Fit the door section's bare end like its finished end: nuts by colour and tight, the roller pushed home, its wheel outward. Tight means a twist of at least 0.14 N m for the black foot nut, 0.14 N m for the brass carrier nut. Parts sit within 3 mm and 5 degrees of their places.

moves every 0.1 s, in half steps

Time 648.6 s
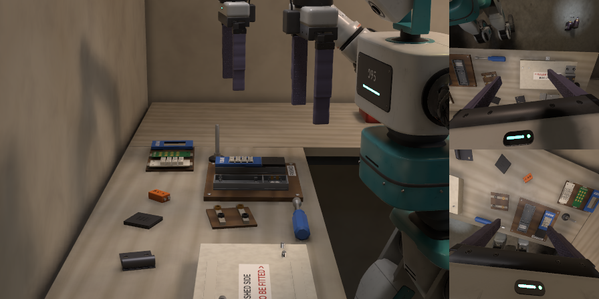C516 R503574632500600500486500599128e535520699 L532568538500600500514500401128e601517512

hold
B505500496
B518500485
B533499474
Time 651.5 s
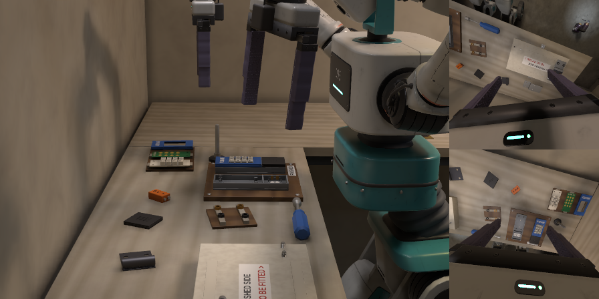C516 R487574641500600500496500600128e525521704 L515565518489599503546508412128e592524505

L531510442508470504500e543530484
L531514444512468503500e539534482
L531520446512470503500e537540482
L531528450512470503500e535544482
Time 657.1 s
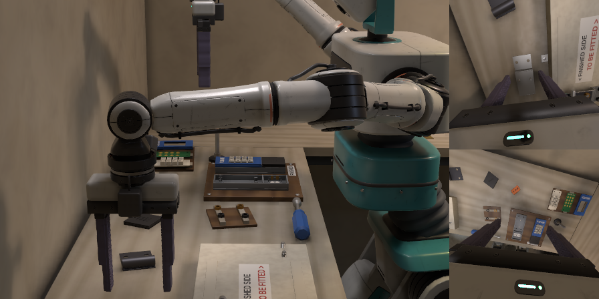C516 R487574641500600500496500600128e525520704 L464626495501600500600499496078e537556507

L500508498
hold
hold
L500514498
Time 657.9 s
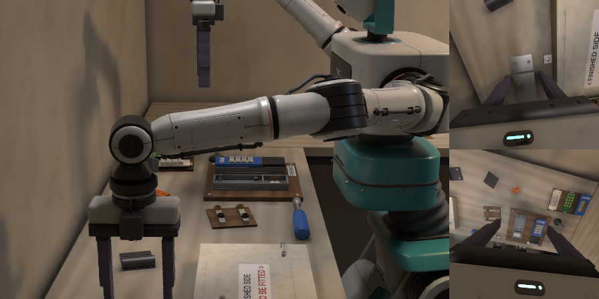C516 R487574641500600500496500600128e525520704 L464635495500600500600500496078e537559506

L500522500
hold
L500502500
hold
L500500500500500502460
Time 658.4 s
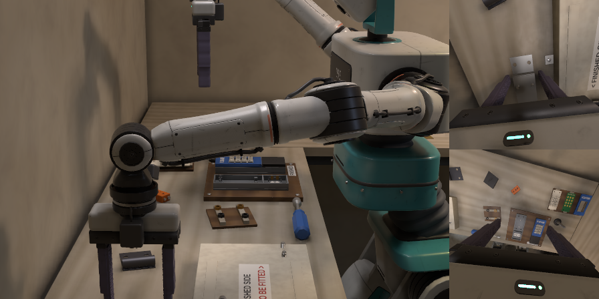C516 R487574641500600500496500600128e525520704 L464637495500600500600500496078e537560506

L500500500500500502460
L500500500500500500460
hold
L500500500500500500460
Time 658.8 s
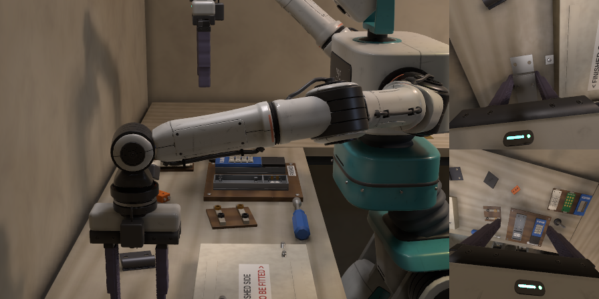C516 R487574641500600500496500600128e525520704 L464637495500600500600500496057e538560506

L500500500500500500490
L500500500500500500490
L500500500500500500490
hold
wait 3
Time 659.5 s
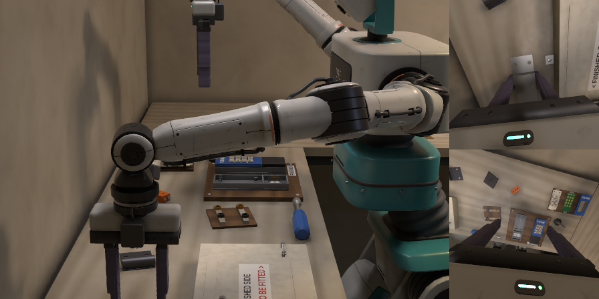C516 R487574641500600500496500600128e525520704 L464637495499600500600501496058e538560505

L500482500
L502460502
L510432509500508500500
L523418519500522500500
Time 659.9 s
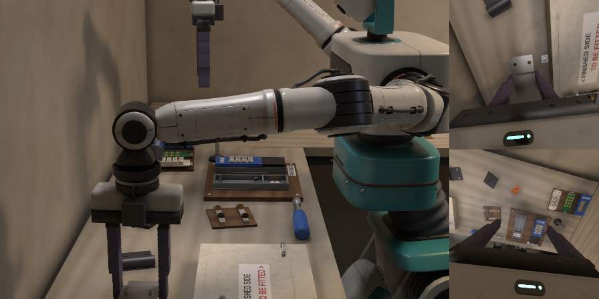C516 R487574641500600500496500600128e525520704 L465627496499600500600501491058e539557505

L550432543500546500500e553464473
L575460562500568498500
L588484573500578498500
L590494573500580498500
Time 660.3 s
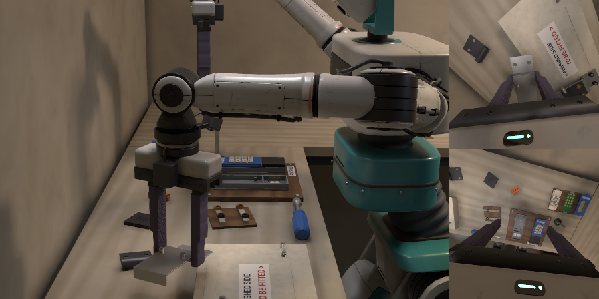C516 R487574641500600500496500600128e525521704 L481620509499600499583501444058e554553497

L590500575502582498500
L592500575502582496500
L592500575502580496500
L588500575502580498500
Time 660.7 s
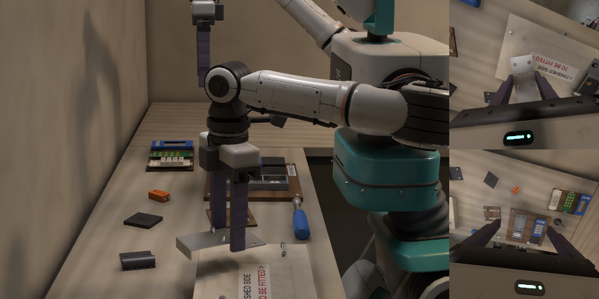C516 R487574641500600500496500600128e525521704 L501619525500600500537500407058e566558491

L581502568502574498500
L571506558500562498500e526506493
L546516538500540498500e514502497
L521524519502520498500
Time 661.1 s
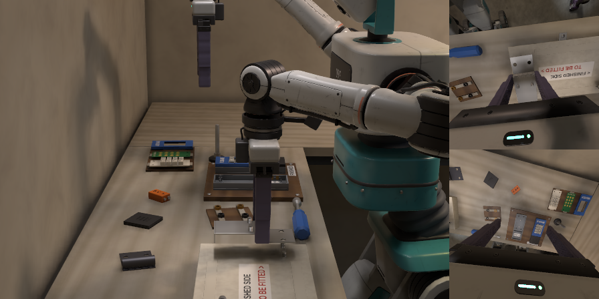C516 R487574641500600500496500600128e525520704 L513622535500600500498500400058e572561490

L508518506
L502506500
L500498500500500500500
hold
L500500500
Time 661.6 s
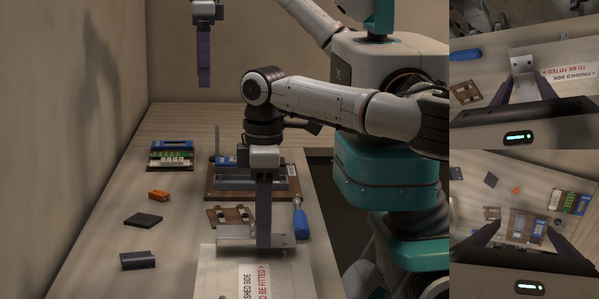C516 R487574641500600500496500600128e525520704 L514623536501600501497501400058e573562490

L498504500
L498508500
L498508500500502502500
L500508500
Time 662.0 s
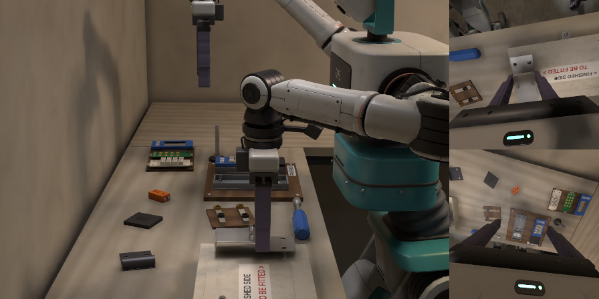C516 R487574641500600500496500600128e525520704 L513625536500600501496501400058e573562490

L500508500
L500508500
L500508500
L500508500
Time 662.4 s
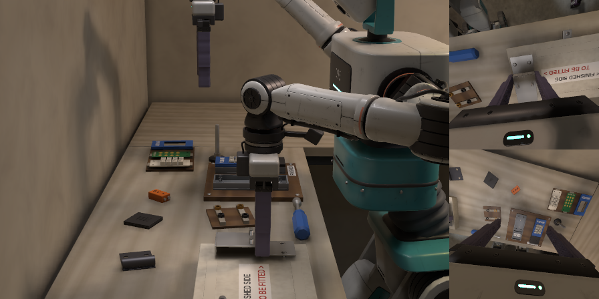C516 R487574641500600500496500600128e525520704 L513627536500600501496501400058e573563489

L500508500
L500508500
hold
L500502500
hold
hold
L500498500
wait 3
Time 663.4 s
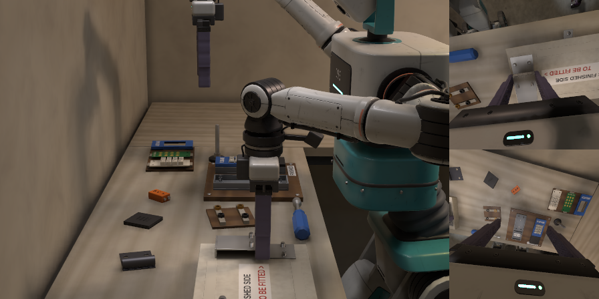C516 R487574641500600500496500600128e525520704 L513628536500600501496501400058e573563489

R489498513500502500500 L500500500500500500514
R474494531500506500500 L500498500
R455490550500510500500 L500480500
R445488563500512500500 L500460504500494500505
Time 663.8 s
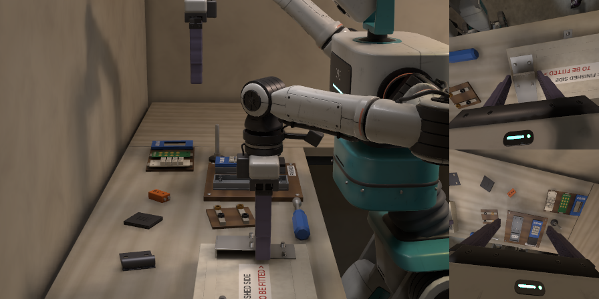C516 R481573647500600500500500600128e525522706 L513627535500600501496501400072e573563489

R440490569500512500500 L499452520500470500500
R443494565500512500500 L496456538500446500492
R462508544502508500500 L495472550500428498500
R481520521502504500500e500504508 L495490556500418498495e461460520
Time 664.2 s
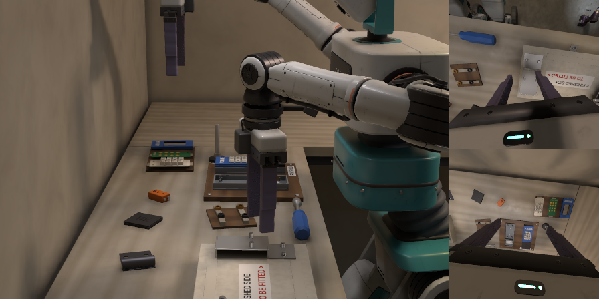C516 R470572660501600500508500600128e523525709 L513618543500600500531500405064e568558491

R494516506 L495500558500414498500
R498504502 L493500558500412500495
R500500500500500502500 L493502558500410500500
L495500558500412500495e460464528
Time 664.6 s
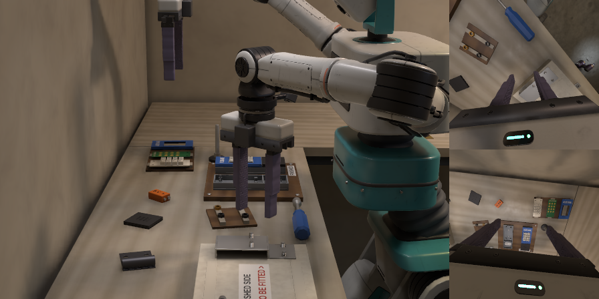C516 R469574661500600500509500600128e523525710 L511618555500600499583499444054e558549497

L495500558502412500500e462462532
L493500558502412502495e462464534
L493500558502412502500e462464538
L495500558500412500495e462464542
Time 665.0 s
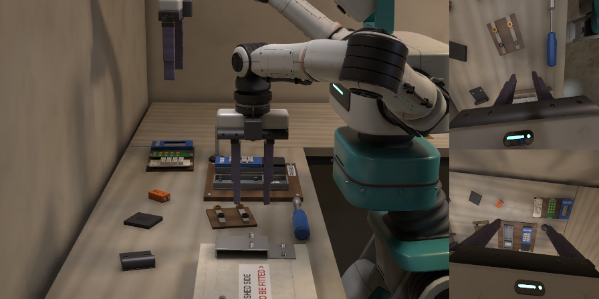C516 R469574661500600500509500600128e524525710 L510618568500600500600500505044e549541504

L495500558500412500500e464466544
L493500558502412500495e468466546
L493500558502412500500e469464548
L493502556500414500497e469466552
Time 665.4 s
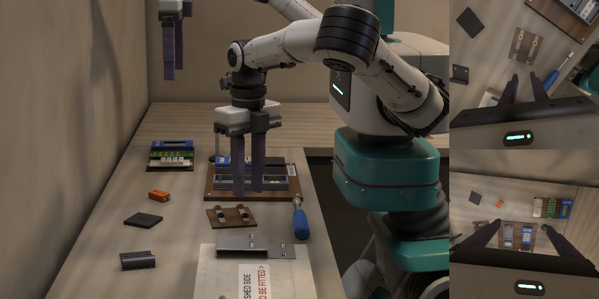C516 R469574661500600500509500600128e524525710 L509618580500600500576500566034e541533515

L495522552500422502500e469476550
L496542542500436502500e470488544
L499546524502462500500e474502529
L500540508502484500500
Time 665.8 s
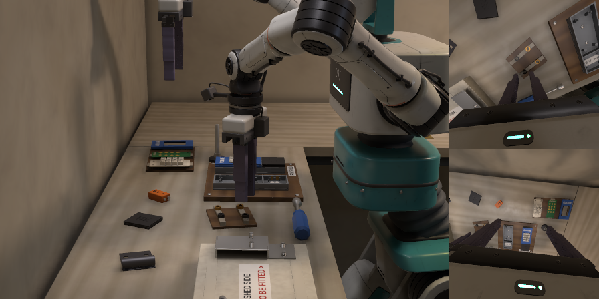C516 R469574661500600500509500600128e524525710 L508625589500600499539500592031e534530525

L500524502
hold
hold
hold
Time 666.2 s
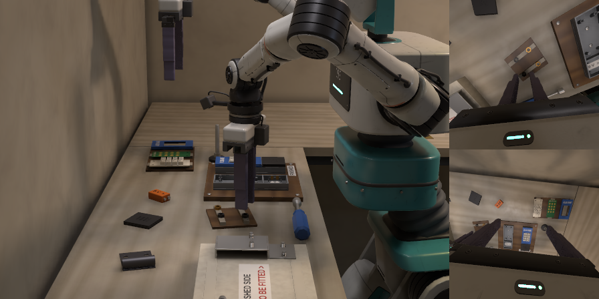C516 R469574661500600500509500600128e524525710 L508628589500600500537500593031e533531526

L500512498
L502526498
L502528500
L500522502
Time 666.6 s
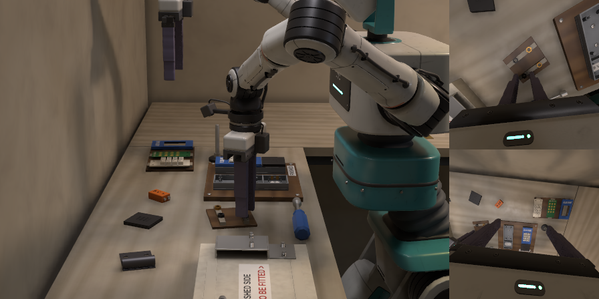C516 R469574661500600500509500600128e524525710 L508633589500600500537500593031e532532526

L500512500
hold
hold
L500500500500502500469
hold
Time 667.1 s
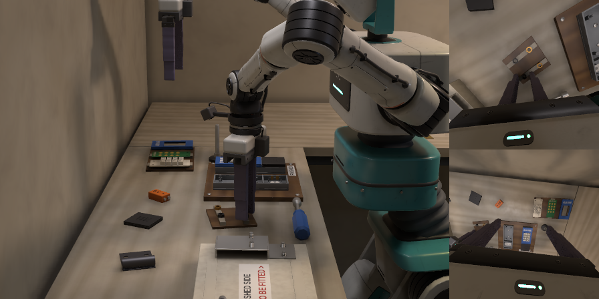C516 R469574661500600500509500600128e524525710 L508634589500600500537500593031e531533526

hold
hold
hold
hold
L500478500
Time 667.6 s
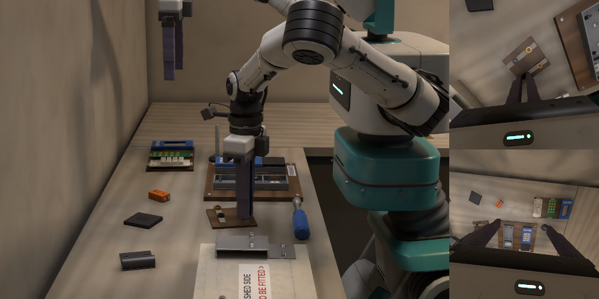C516 R469574661500600500509500600128e524525710 L508634589500600500538500593012e531533526

L502454498500496500500
L505428486500484500500
L507418472500468500500e554468471
L514440453500444500500e562474461
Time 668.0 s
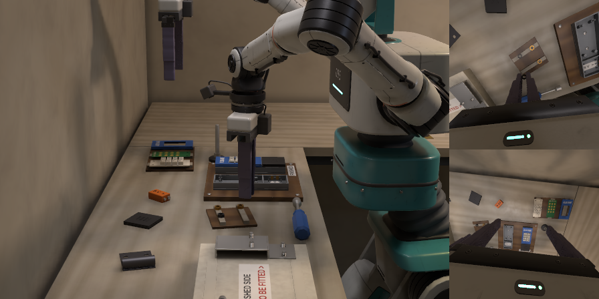C516 R469574661500600500509500600128e524525710 L509620586499600500526500597012e539528522

L521472437500424498500e557500447
L522492429500414498500e549530434
L520500427498414500500e546548432
L522502429498414500500e545558434
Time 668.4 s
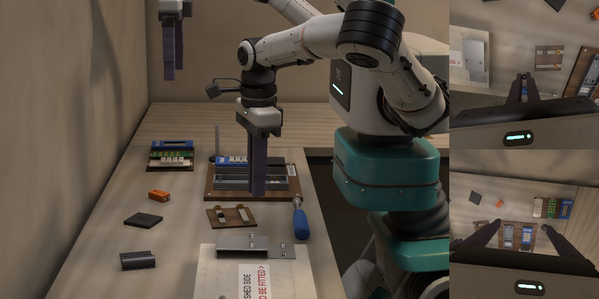C516 R469574661500600500509500600128e524525710 L513616572499600501466499594012e551533508

L522502429498414498500e547564438
L522502429498414498500e553560447
L522502429498414498500e557562453
L520500429498414500500
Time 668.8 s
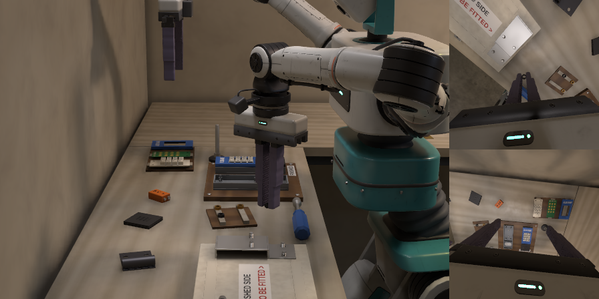C516 R469574661500600500509500600128e524525710 L518617556500600501416499554012e563547495

L520500429498414500500
L519502435498420500500
L517508443500432498500
L512520463500454498500
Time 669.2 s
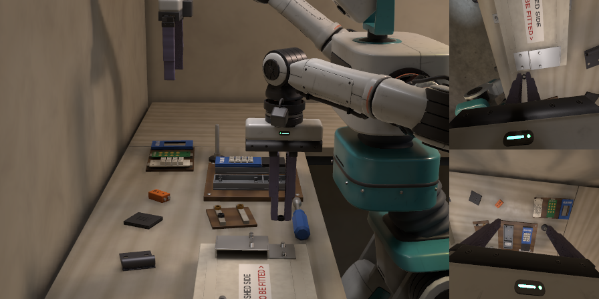C516 R469574661500600500509500600128e524525710 L522618542499600501400499498012e576560489

L505528480498478500500
L500520494498492500500
L500508500
hold
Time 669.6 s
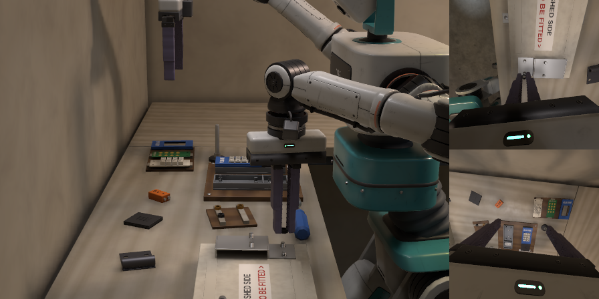C516 R469574661500600500509500600128e524525710 L523622540500600500401500487012e578563489

hold
hold
L498504500
L498508500
L500510500
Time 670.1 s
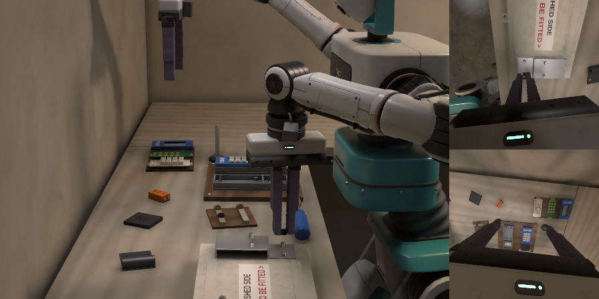C516 R469574661500600500509500600128e524525710 L523623540500600501401500488012e578563489

L500510500
L500510500498500500500
L500510500
L500510500
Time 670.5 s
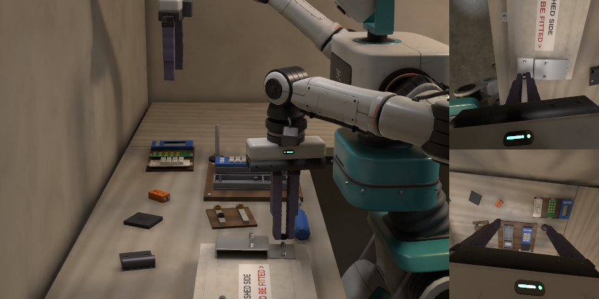C516 R469574661500600500509500600128e524525710 L523625540500600500401500488012e577564489

L500510500
L500510500
L500510500
hold
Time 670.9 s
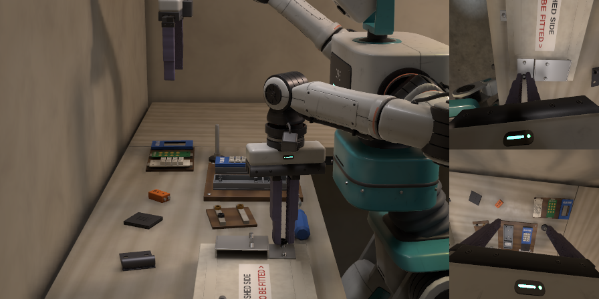C516 R469574661500600500509500600128e524525710 L523627540500600500401500488012e577564489

hold
L500502500500546500500
L500502500500594500500
L500502500500612500500
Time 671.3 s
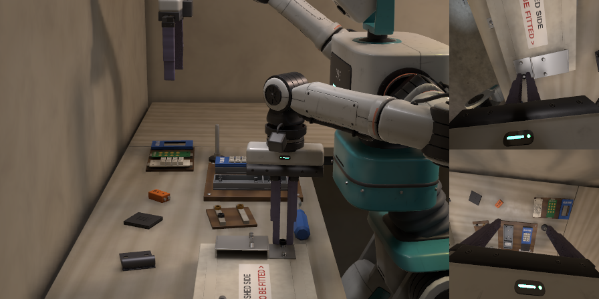C516 R469574661500600500509500600128e524525710 L523627540500600500402500521012e577564489

L500502500500612500500
L500502500500612500500
L500502500500612500500
L500502500500612500500
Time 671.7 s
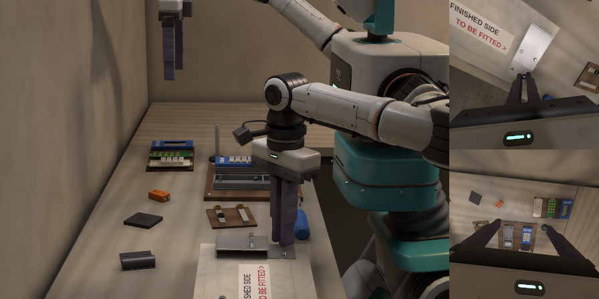C516 R469574661500600500509500600128e524525710 L523627540500600500450500587012e577565489

L500502500500612500500
L500502500500612500500
L500502500500612500500
L500500500500610500500e504494500
